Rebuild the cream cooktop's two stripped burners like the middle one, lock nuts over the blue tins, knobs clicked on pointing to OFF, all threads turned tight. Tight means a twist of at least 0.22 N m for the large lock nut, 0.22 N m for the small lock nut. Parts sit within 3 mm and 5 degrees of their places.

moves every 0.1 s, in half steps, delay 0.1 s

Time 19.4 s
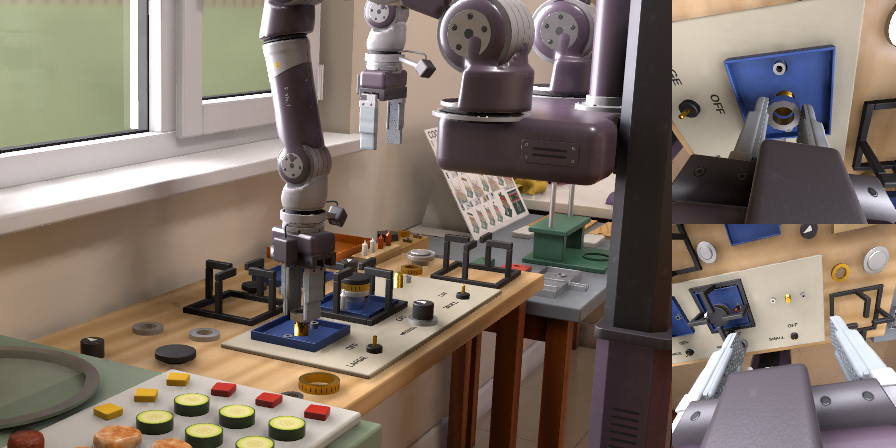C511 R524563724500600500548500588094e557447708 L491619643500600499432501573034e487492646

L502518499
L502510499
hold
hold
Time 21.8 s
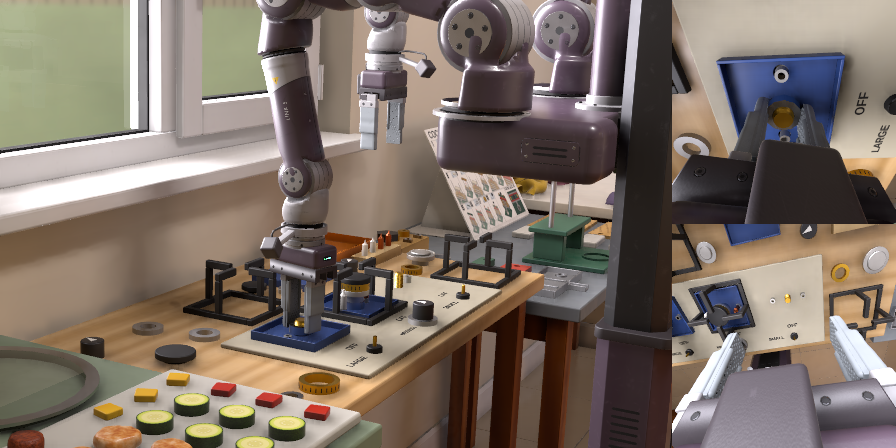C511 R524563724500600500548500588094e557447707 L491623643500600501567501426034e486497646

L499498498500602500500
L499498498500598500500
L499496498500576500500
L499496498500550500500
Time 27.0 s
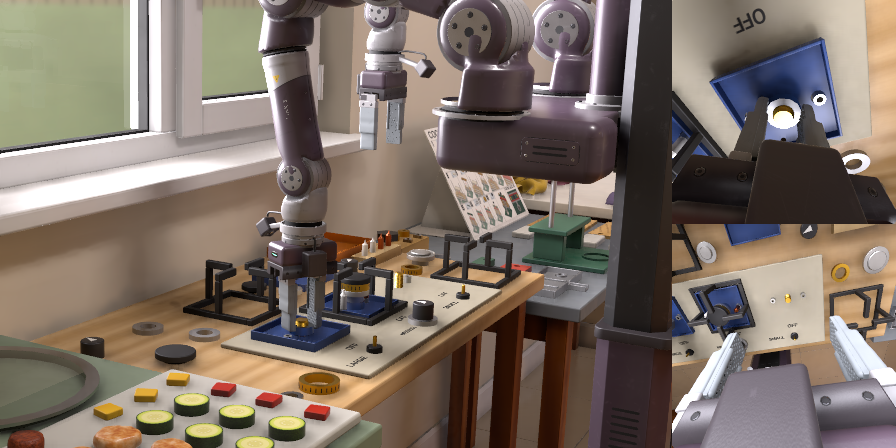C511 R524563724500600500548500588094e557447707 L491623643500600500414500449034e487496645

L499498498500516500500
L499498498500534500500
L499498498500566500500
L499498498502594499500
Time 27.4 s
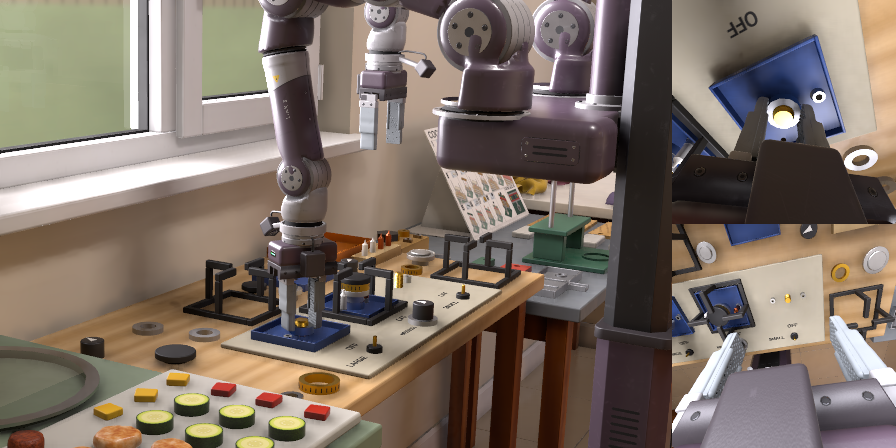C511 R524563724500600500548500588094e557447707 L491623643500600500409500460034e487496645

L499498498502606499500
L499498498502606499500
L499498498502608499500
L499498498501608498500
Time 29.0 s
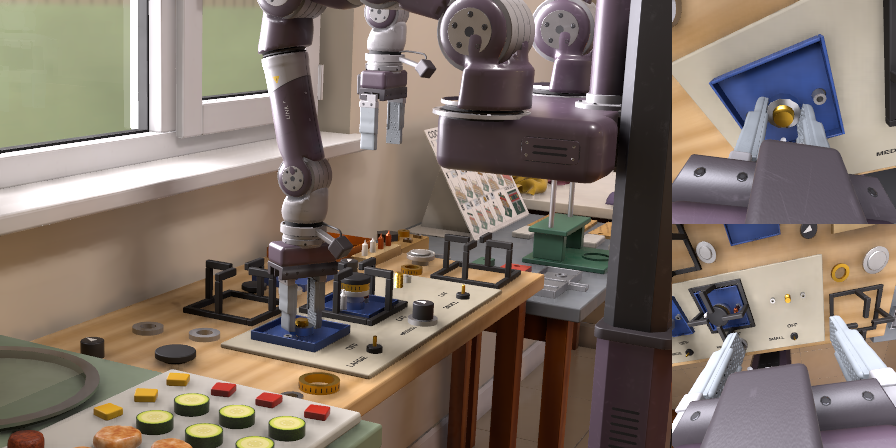C511 R524563724500600500548500588094e558447707 L491623643500600500592501540034e486496646

L499498498501608498500
L499496498501608498500
L499496498499608498500
L499496498500606500500
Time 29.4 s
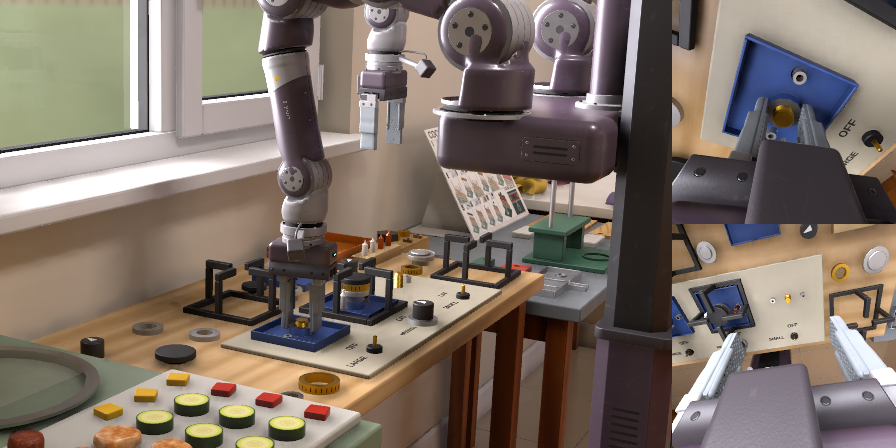C511 R524563724500600500548500588094e558447707 L491623643500600500592500461034e486496646

L499496498500606500500
L499496498500608500500
L499496498500608500500
L499496498499602498500
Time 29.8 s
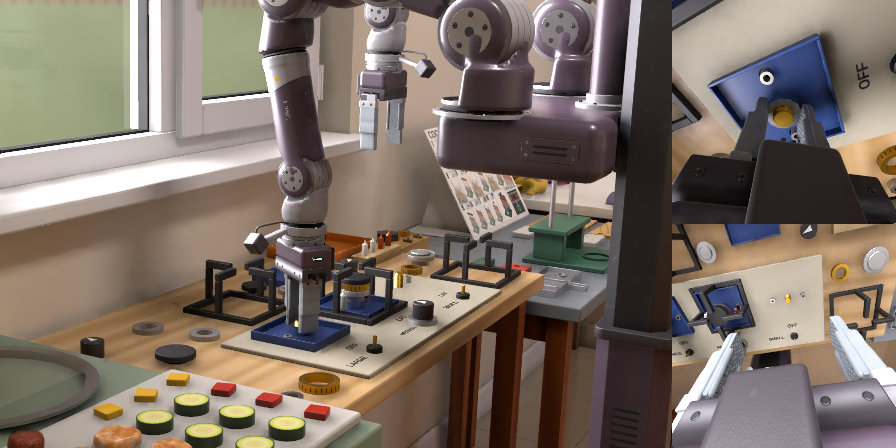C511 R524563724500600500548500588094e558447707 L491623643500600500536500407034e486496646

L499496498499578498500
L499496498500550500500
L499496498500524500500
hold
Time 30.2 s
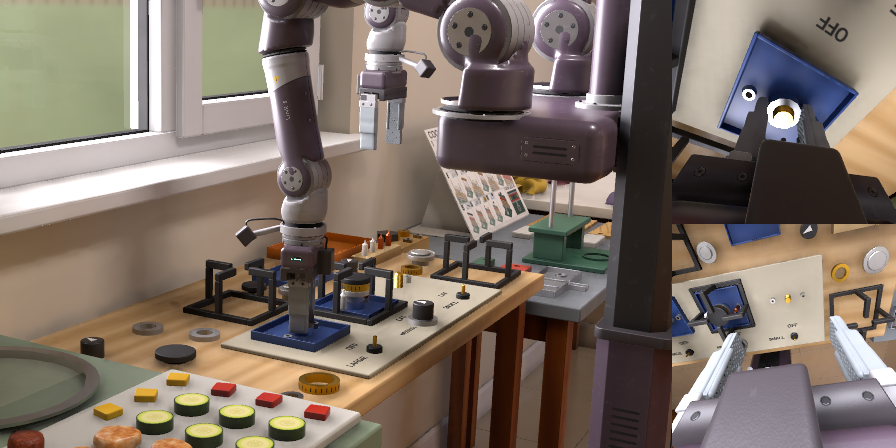C511 R524563724500600500548500588094e558447707 L491623643500600500479500402034e487496645

hold
L499496498500500500512
hold
hold
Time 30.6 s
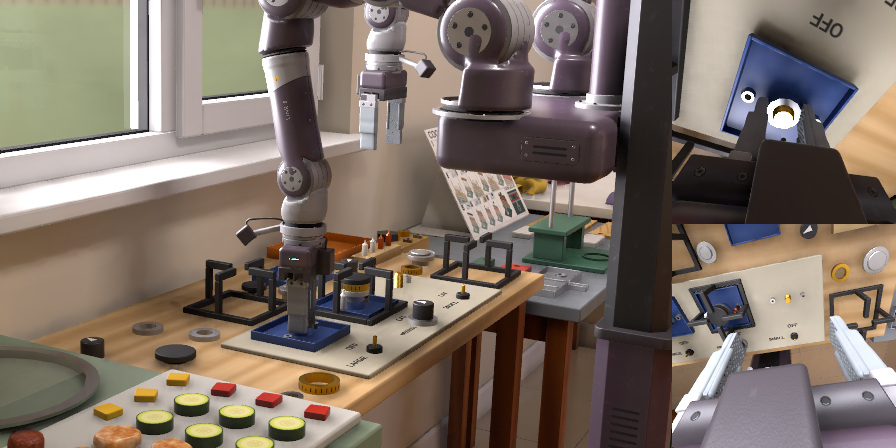C511 R524563724500600500548500588094e558447707 L491623643500600500475500403040e487496645

L502498499500498500500
L502498499500496500500
L502498499500484500500
L502500499500466500500
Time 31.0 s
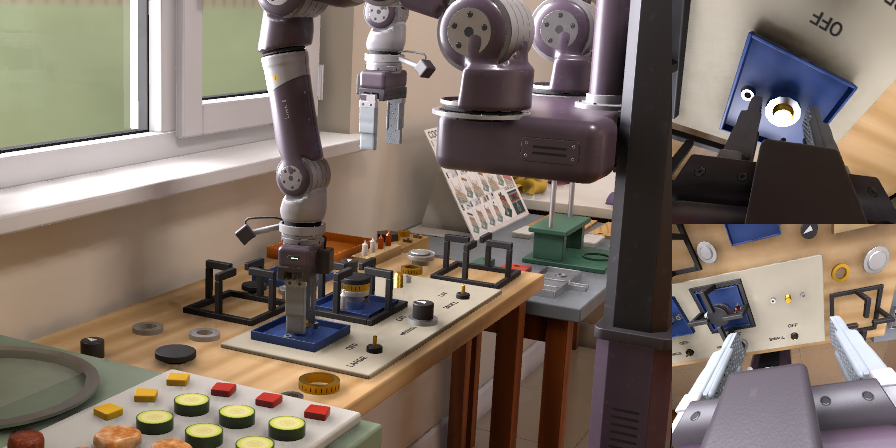C511 R524563724500600500548500588094e558447707 L491623643500600500476500403046e486496645

L502500499501434502500
L502498499501408502500
L502498499500396500500
L502498499498392501500
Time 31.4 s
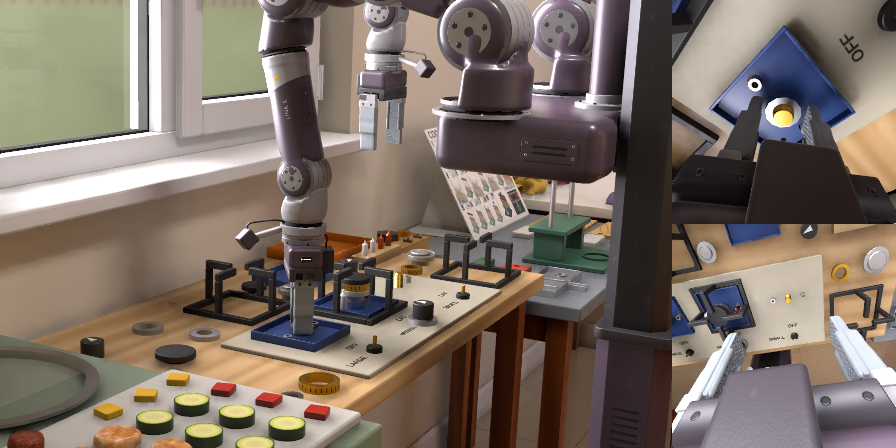C511 R524563724500600500548500588094e558447707 L491623643500600500521500402046e487496645

L501498498498392501500
L502498499500392500500
L502498499500394500500
L502498499500394500500
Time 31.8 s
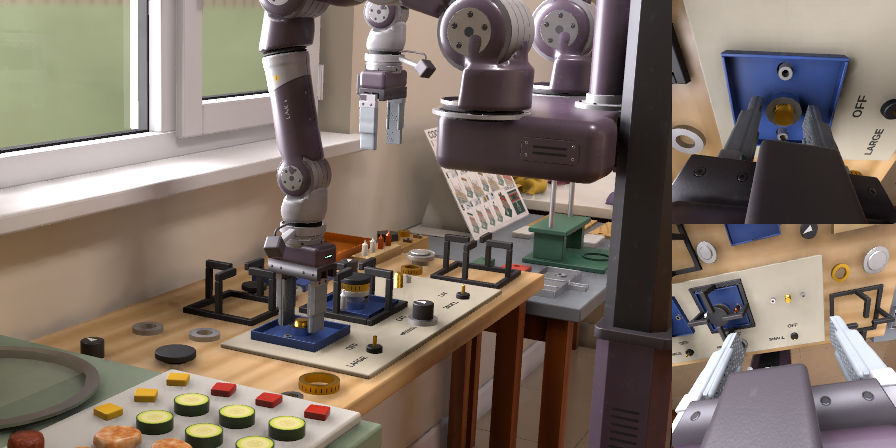C511 R524563724500600500548500588094e558447707 L491623643500600500585500448046e487496645

L502498499500392500500
L501500498498392501500
L501500498498394501500
L502498499500394500500
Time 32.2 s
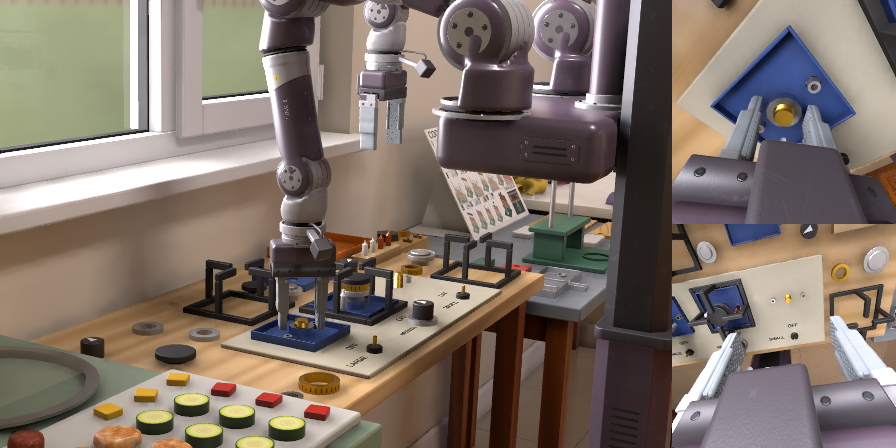C511 R524563724500600500548500588094e558447707 L491623643500600500597500525046e487496645

L500498500501392502500
L502498499500392500500
L502498499500394500500
L502498499498394501500
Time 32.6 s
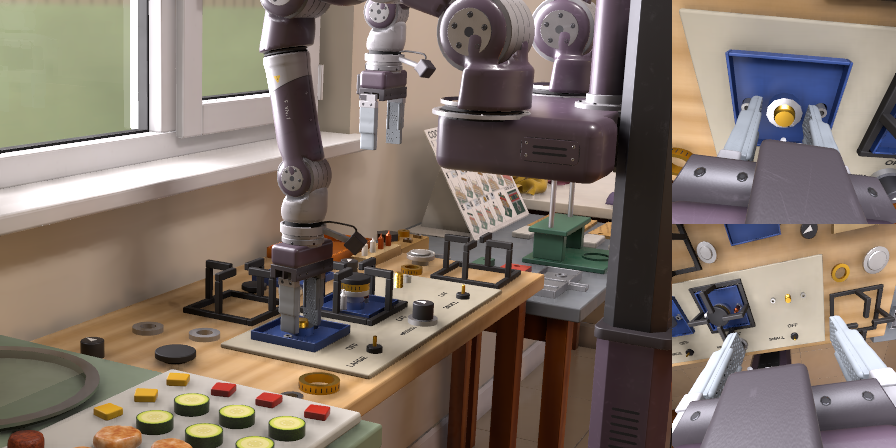C511 R524563724500600500548500588094e558447707 L491623643500600500549500587046e487496645

L500498500498392501500
L500498500501392502500
L502498499501392502500
L502500499500394500500
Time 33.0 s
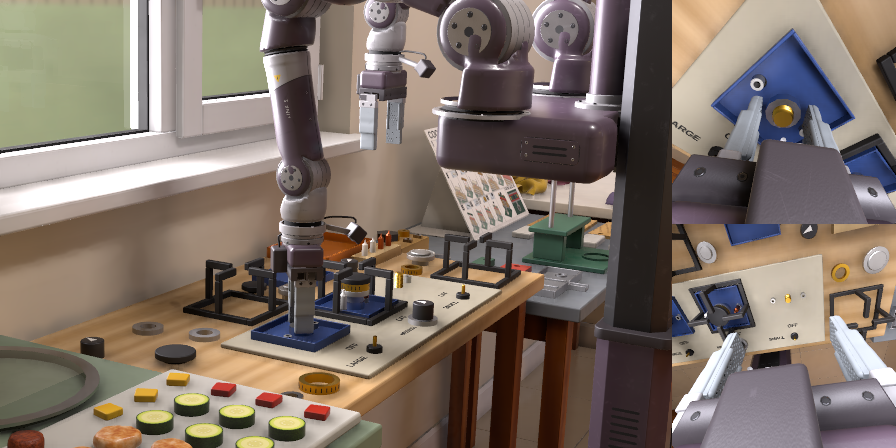C511 R524563724500600500548500588094e558447707 L491623643500600500472500596046e488496645

L501500498500394500500
L503498497500392500500
L502498499500392500500
L502498499498394501500
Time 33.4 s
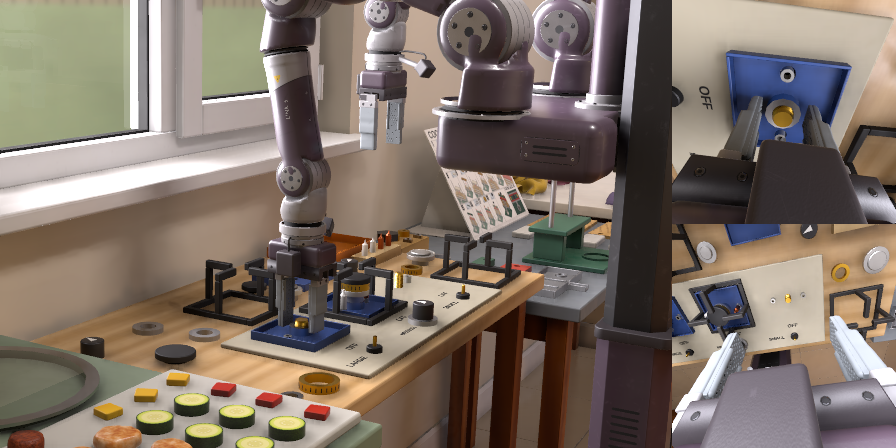C511 R524563724500600500548500588094e558447707 L491623643500600500411500546046e488496645

L502498499499394502500
L500498500501398502500
L500500500500422500500
L502500499500450500500
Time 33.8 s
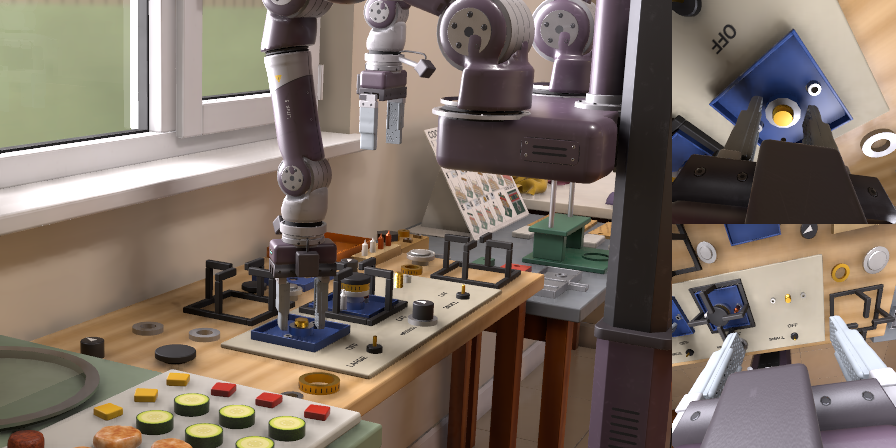C511 R524563724500600500548500588094e558447707 L491623643500600500405500470046e488496644

L504498499500476500500
L502498499500492500500
hold
L501498498
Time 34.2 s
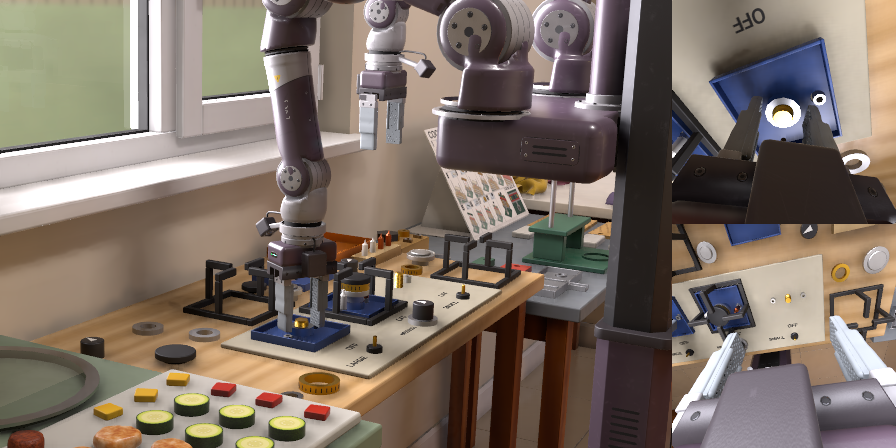C511 R524563724500600500548500588094e558447707 L491623643500600500414500449046e488496644

L501498498500500500460
L502498499500500500460
L502498499500500500460
L500498500501500502490
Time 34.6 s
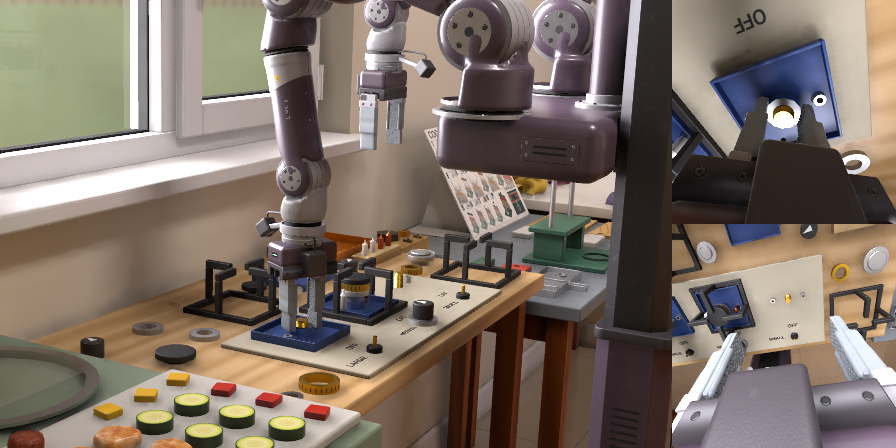C511 R524563724500600500548500588094e558447707 L491623643500600500414500448034e488496644

L500498500501504502490
L500498500500516500490
L500498500500534500500
L500498500500566500500
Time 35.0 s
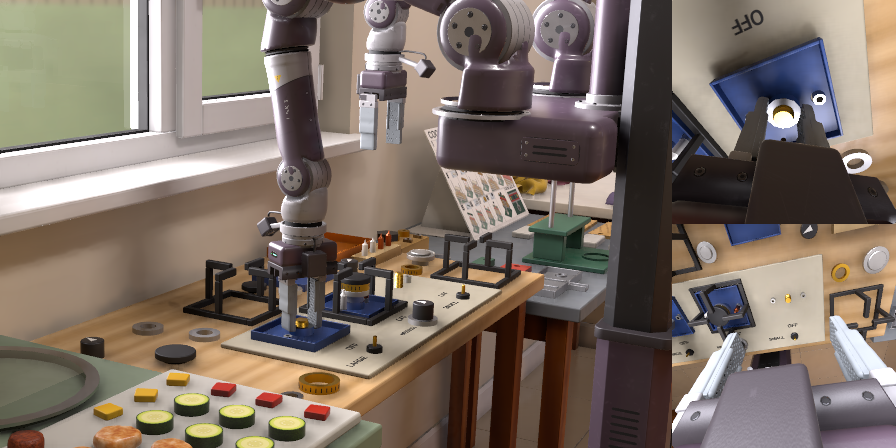C511 R524563724500600500548500588094e558447707 L491623643500600500412500453034e488496645

L500498500500594500500
L500498500502606499500
L500498500502608499500
L500498500502608499500
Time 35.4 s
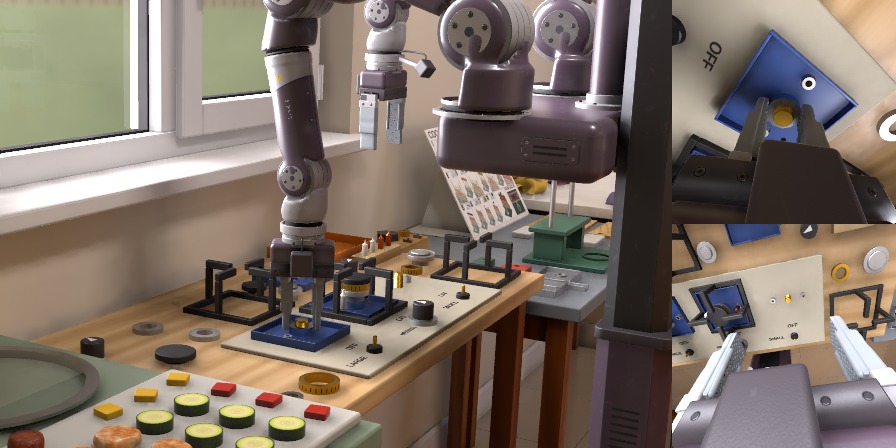C511 R524563724500600500548500588094e558447707 L491623643500600499401500513034e488496645

L500498500502610499500
L502498499501610498500
L502498499501608498500
L502498499501608498500
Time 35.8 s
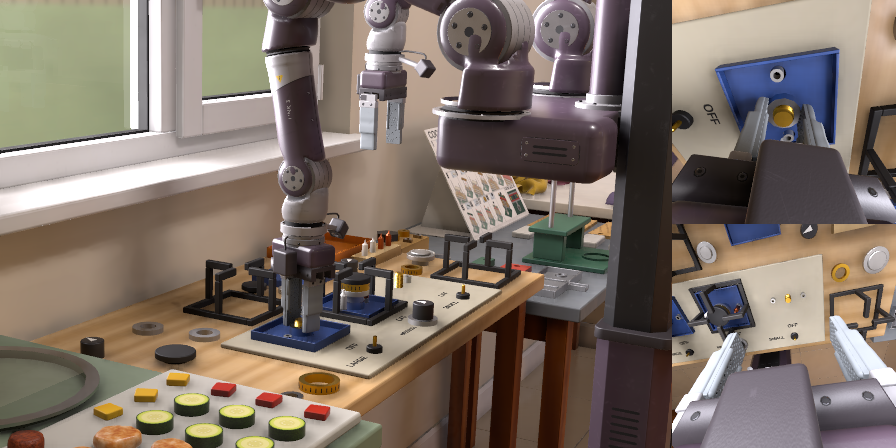C511 R524563724500600500548500588094e558447707 L491623643499600500441500581034e488496645

L502498499499608498500
L501498498500608500500
L501498498500608500500
L501498498500608500500
